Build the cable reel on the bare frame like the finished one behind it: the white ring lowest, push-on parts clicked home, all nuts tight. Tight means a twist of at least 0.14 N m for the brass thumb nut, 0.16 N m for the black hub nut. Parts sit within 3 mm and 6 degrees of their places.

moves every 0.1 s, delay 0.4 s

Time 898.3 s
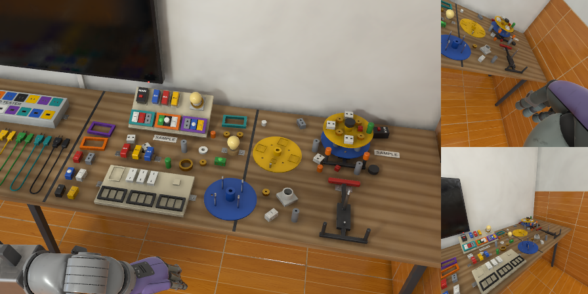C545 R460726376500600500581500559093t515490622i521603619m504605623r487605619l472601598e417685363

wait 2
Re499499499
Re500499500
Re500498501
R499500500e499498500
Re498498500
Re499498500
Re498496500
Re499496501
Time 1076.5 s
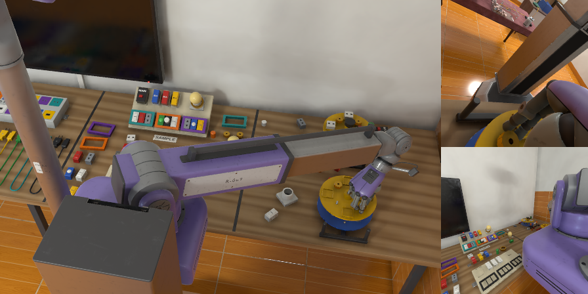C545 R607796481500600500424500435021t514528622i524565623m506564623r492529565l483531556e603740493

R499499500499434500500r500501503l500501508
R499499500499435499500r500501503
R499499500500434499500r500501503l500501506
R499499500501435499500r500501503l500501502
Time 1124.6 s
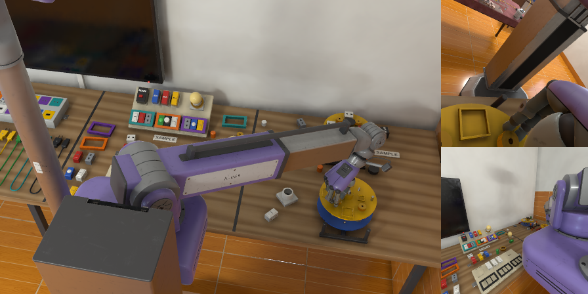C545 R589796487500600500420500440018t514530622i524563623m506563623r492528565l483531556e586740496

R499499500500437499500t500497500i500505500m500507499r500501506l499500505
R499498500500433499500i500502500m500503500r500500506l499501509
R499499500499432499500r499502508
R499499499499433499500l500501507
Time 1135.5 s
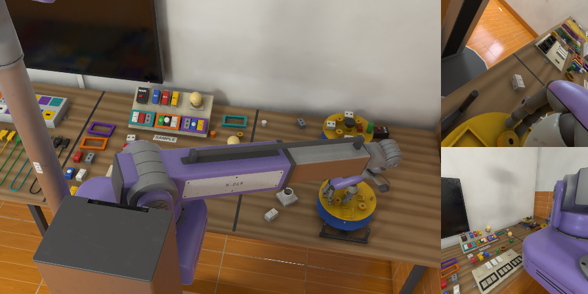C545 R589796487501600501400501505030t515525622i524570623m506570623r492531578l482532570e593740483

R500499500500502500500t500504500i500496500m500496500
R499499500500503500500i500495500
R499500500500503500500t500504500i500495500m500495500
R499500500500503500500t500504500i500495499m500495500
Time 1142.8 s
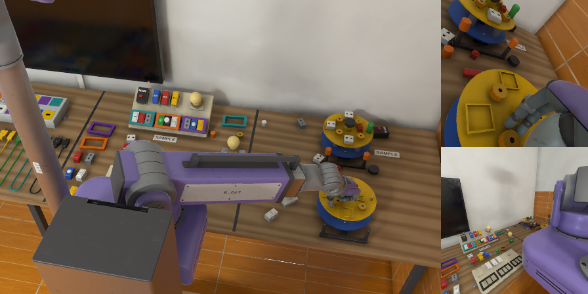C545 R588796486499600498579502562030t515525622i524570623m506570623r492531578l482532570e548737460

hold
hold
hold
hold
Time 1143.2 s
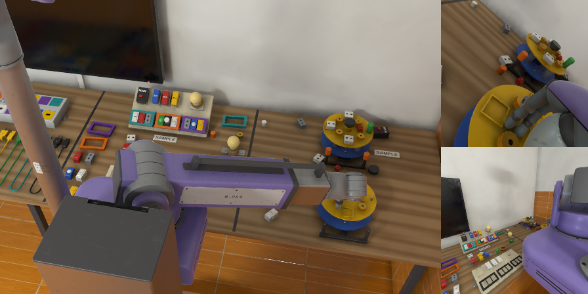C545 R589796487501600500520500598030t515525622i524570623m506570623r492531578l482532570e563738455

hold
R499500501
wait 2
R500500500
hold
Rt500501500m501499500
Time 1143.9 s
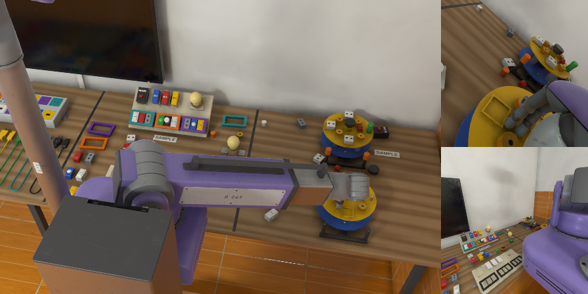C545 R589796487500600500518500598030t515525622i524570623m506570623r492531578l482532570e564738454

R500499500500502500500t500505500i500497500m501496500
R500499500500503500500m500495500
R499499500500503500500t500504500i500496500m500495500
R499500501500503500500t500499500i500496500m500495500
R499500501500503500500m500495500
R500500500500503500500i500496500m500501500
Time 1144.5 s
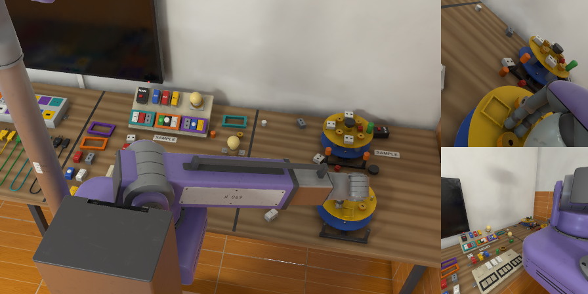C545 R589796487500600500519500598025t515528622i524569623m507568623r492531578l482532570e564739455

R500499500500505500500i500496500
R500499500500510500500i500496500
R499499500500529500500t501501500i499500500m500499500
R499500500499547500500t501511497i499496499m500494498r500500498l501500499
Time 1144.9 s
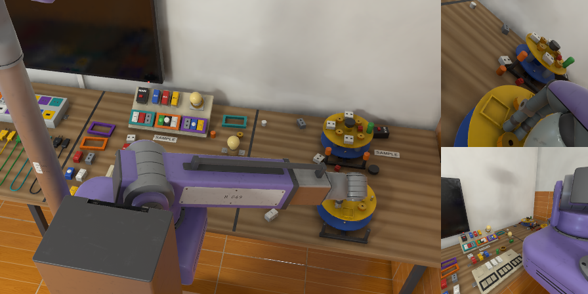C545 R589796487500600500523500597021t514527622i524564623m506563623r492531578l482532570e562739455

R499499500499555499500t502518494i498493498m499490496r500499496l501499496
R499499500500553499500t503523491i498488497m499488495l502499496
R499499500500550499500t504526489i498486496m499486494r500499496l502499496
R499499501500548499500t504527488i498484495m499484493r500499496l502500496
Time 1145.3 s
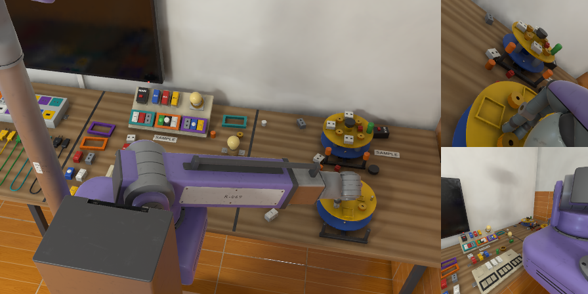C545 R589796487499600500546501589021t515528622i524563623m506564623r492531578l482532570e558738455

R500499501499548499500t504528487i497483494m499483492r500499496l501499496
R500499500499551499500i497484495r500499496l501499496
R500498499499556499500r500499496l500499496
R500498499499561499500r500499496
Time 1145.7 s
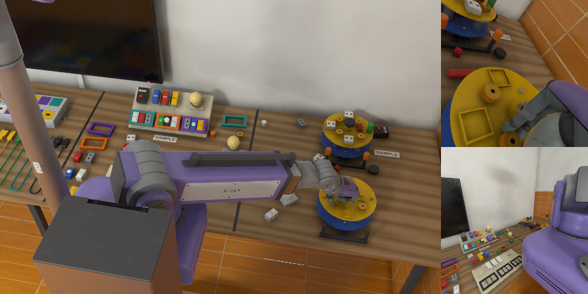C545 R588796487498600500592501539016t514532621i524562623m506563623r492530574l483531565e544738463

R500498499499563500500t504526488r500499496l500500498
R499499499499564500500t503526488r500499496l500501498
R499498499499564500500
R498498499499564501500
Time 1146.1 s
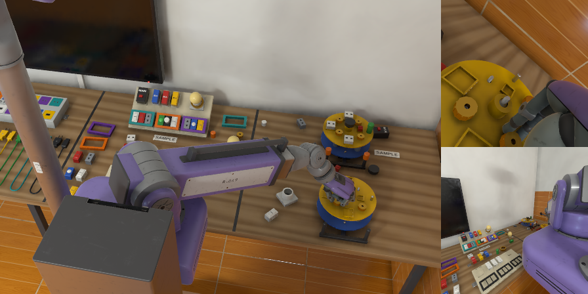C545 R589796487499600501596501472015t515533621i523561623m505563623r492529570l484530560e540738477

R498498499499564501500r500500497l501500499
R498498499500564501500
R498498500500564501500
R499498499500563501500
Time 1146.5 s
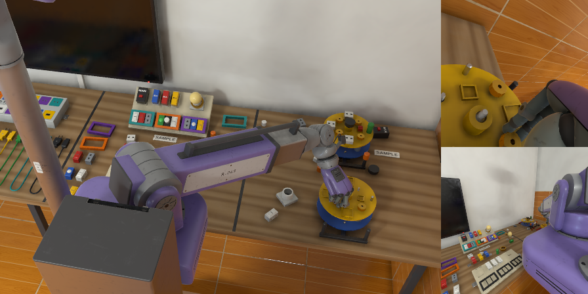C545 R589796487501600501544501410015t516532621i523561623m505563622r492528566l483531557e550739495

R499498500500563501500
R499498500500548501500t501527488r499501498l500500501
R498498501500527501500t501518493i498490497m501487495
R498498501t503521492i498490497m501485494
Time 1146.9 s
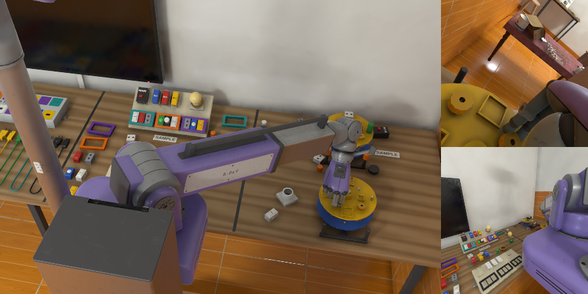C545 R589796487501600501462501408015t516532621i523561623m505562622r492528564l484531556e571740502

Rt506524489i498489496m500483492
Rt507528487i498487496m499482491
R498499501t505520492i499491497m499487494r500500499
R498499501500498500500t501506499i499498500m499496499l501500500
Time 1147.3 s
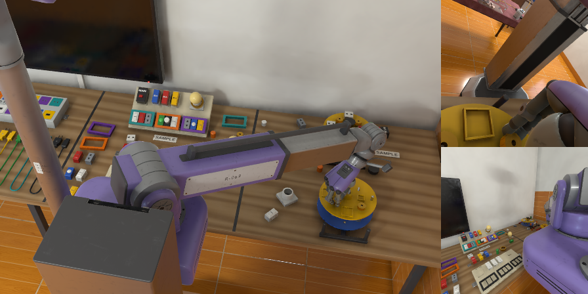C545 R589796487500600500420500440015t511532621i523559622m505564623r492528564l483531556e586740496

R498499501500496500500t499499500i499501500m499500500r499500500l501500500
R498499501500495500500i499501500m500501500r499500500l499500500
R499499500500493499500t500500499i499500500m500501500r500500499l500500501
R499500500500490499500t500500499i500501500m500501500r500500499l500500501
R499500500501483499500t500498500i500503500m500503500l501500500
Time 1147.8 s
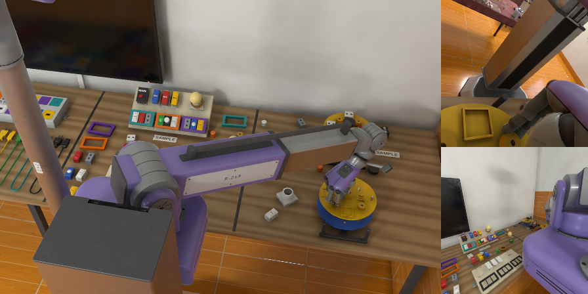C545 R589796487500600500420500440017t512531622i524560622m507564623r492528564l483531556e587740496

R499500500501467500500t501494500i500508500m500506500r500500503l501499504
R499499500500452500500t502495501i500509499m500504500r500501506l500500504
R499499500499442499500t502497500l500501507
R499499500500439499500t502500500i500502500r499502509l500501506
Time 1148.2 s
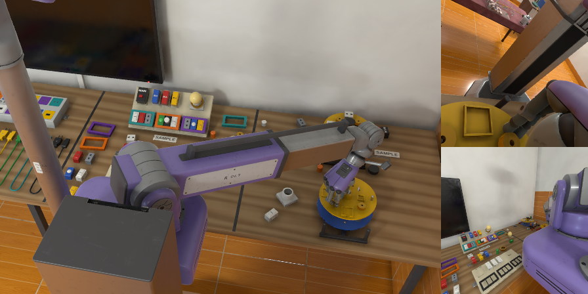C545 R589796487500600500424500435020t512529621i523562623m507566623r492528564l482531556e585740497

R500499500500439499500m499500500l500501509
R500499499500444499500r500502506l500501507
R499498500499463499500l500501502
Rt501503500i500501500m500498499l500501503
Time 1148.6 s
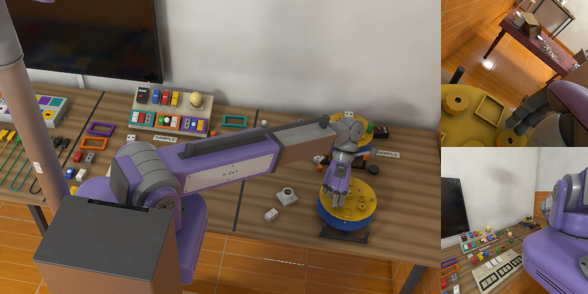C545 R589796487500600501468500405032t513524622i523571622m507570623r492529569l482531560e573740502

R500499500500496499500t501512497i500496499m500493497r500499497l501500500
Rt502520494i499491498m500489496r500499496l501499497
Rt500497501i500501501m500502501r500500501l500500502
Rt500494502i501506501m500504502r500501502
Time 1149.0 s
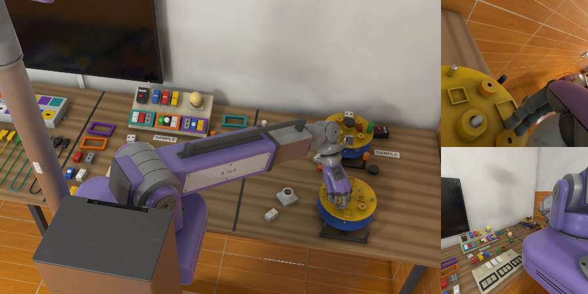C545 R588796487499600500538500407031t515524621i523570623m506570623r492531578l482532568e555739498

R500500500500502500500t501508498i500499500m500497499r499500500l500501502
R500500500500503500500t503526490i499487497m499486495r500499496l501500497
R500500500500504500500t504533484i498482495m499482492
R500499499500503500500i498486496r500499496l502499496
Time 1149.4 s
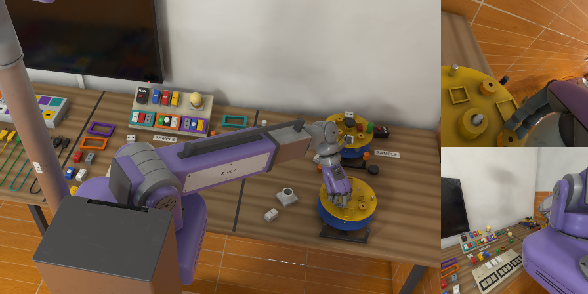C545 R588796487500600500539500408022t515531621i523568623m506566622r492531577l483531568e554739498

R500499499500503500500t505529485i498486496m500485493r500499496l501499496
R500499499500504500500m500485494r500499496
R500499499500507500500r500499496l501499496
R500499499500521500500r500499496l501500496
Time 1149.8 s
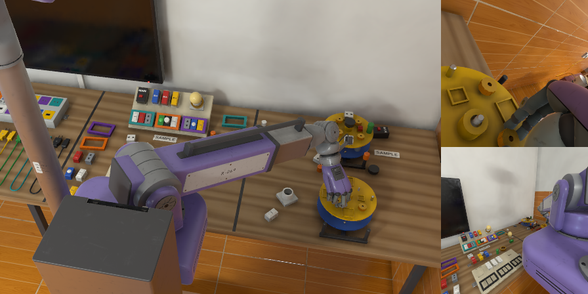C545 R589796487500600500536500407015t515534620i523566622m505563621r492530575l483531566e555739499

R500499499500540500500
R500499499500555500500m499484493r500499496l500500498
R500499499500561500500t509530484m499483492r500499496l500500498
R499499499500563501500
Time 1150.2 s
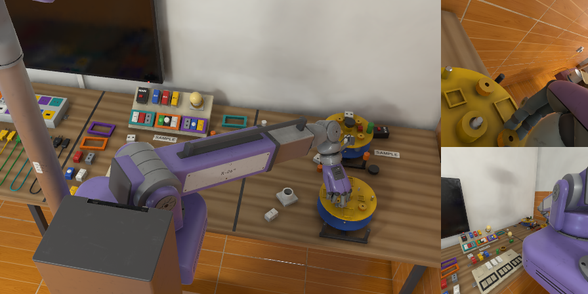C545 R589796487500600500531500405015t514534620i523565622m506564622r492529571l483530562e556739499

R500499498500563501500t514529485m500486493r500500497l500501499
R501498499500549501500t515530484i497483495m499486494
R502498498500527501500t511525487r500501498
Rr500501498
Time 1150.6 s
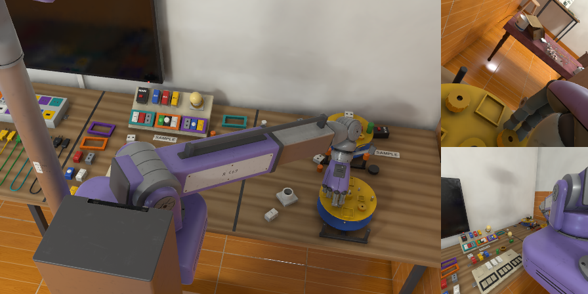C545 R589796487501600501462501408013t508535619i524564622m506562621r492528567l483530558e571740502

Rt511524487i498483495m500491497r500501498
Ri498483495
Rt511518491
Rt509507497i499490497m500496498r500500503l500500502
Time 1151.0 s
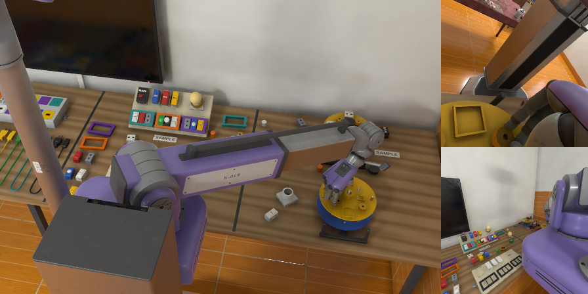C545 R588796488500600500420500440000t507543617i523564622m505553618r492528565l483531557e585740497

R503500497t507489504i500501500m501507501r500499506l500500506
Rt507477507i501507501m501513502r499502508l499501512
Rt508474508i501507501m501512502r499501507l500500507
Rt511472507i501506500m500508501r500501505
R502503499t513474506i500502500r500501503l500501502
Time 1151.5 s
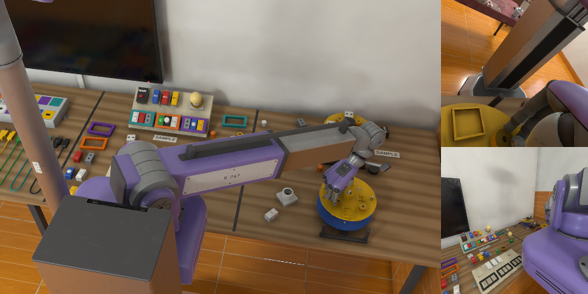C545 R588795488500600501420500441000t508549615i523563622m505556621r492529565l483531557e586740496

Rr500501503l500501502
Rt501496500l500501505
Rt500498500r500501502
Rt499498500l500501502
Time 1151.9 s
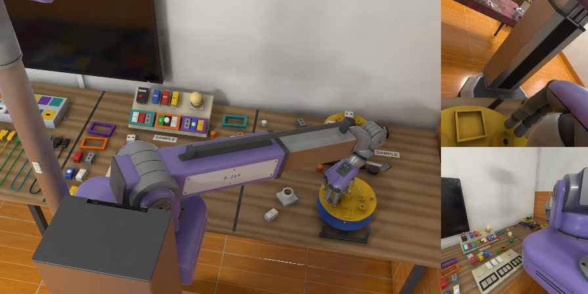C545 R588795487500600500420501440026t513528621i524570623m506569623r492530574l482531566e586739496

Rt498498501l500501501
R501500500500496500500t498498501l500500501
R501501500500488500500t498499501
R501501500499473500500t498499500
R500501501499458500500
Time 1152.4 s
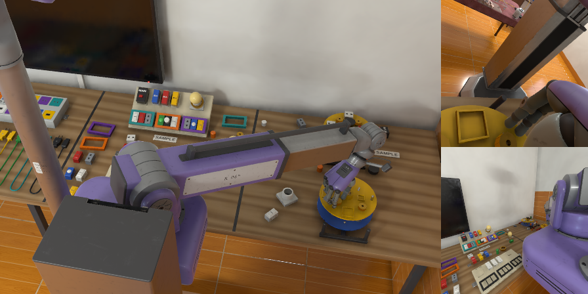C545 R588796487500600500420500440032t517523622i524570623m506570623r492531578l482532570e586739496

R500500501500448500500t499499500
R499499500500444500500t500502500
R499498500499456499500
R499498500499475499500
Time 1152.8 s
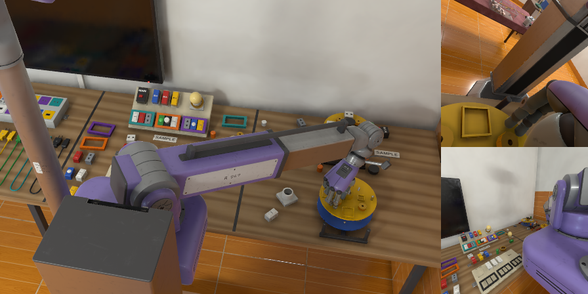C545 R589796487500600500430501429032t516524622i524570623m506570623r492532579l482532571e584740498

hold
hold
R499500500
Rt500503500i500498500m500498500
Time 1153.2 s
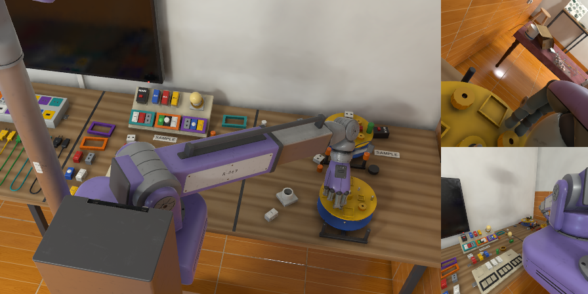C545 R589796487499600501482500402032t515524622i524570623m506570623r492532579l482532571e568739502

Rt500506500i500495500m500495500
Ri500495500
Rt500505500i500494500m500495500
Rt500500499i500494500m500495500
Ri500495499m500495500
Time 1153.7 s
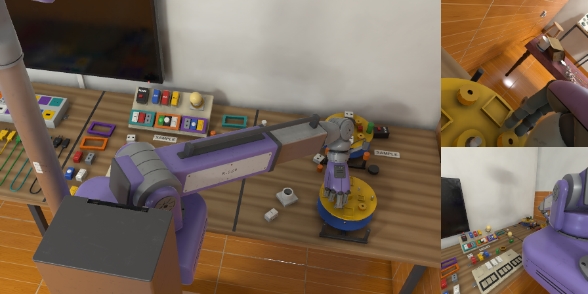C545 R589796487500600500495500400029t515525622i524570623m506570623r492532579l482532571e566739502

Rt500510497i499496499m500496498r500500499
Rt502525491i498491498m500491496r500499496l501500497
Rt505537482i497485495m499485492l502499496
Rt505537480i497481494m499482491r500499496
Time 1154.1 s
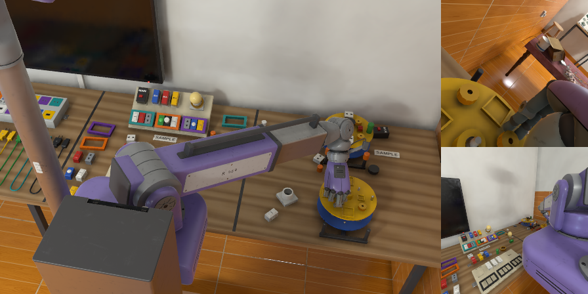C545 R589796487500600500495500400020t515529623i524564623m506564623r492532579l482532571e566739502

Rt505536481m499481490r500499496l502499496
Rr500499496l501499496
Rt504535481r500499496l501499496
Ri497481494r500499496l501499496
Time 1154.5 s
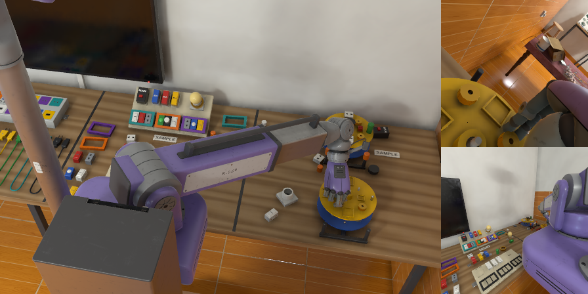C545 R589796487500600500495500400016t516532622i523562623m506563623r492531576l482532568e566740502

Rr500499496l501500497
R499499499500502500500r500499496l501500497
R499499499500503500500r500499496
R500499500500506500500r500499496l500501498
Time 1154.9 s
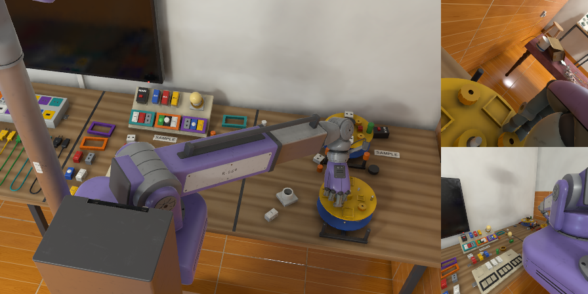C545 R589796487500600500495500400015t516533622i523562623m506563623r492530572l483530563e566740502

R500499500500509500500
R499499500500513500500
R499499500500516500500r499500497l500501499
R499499500500519500500
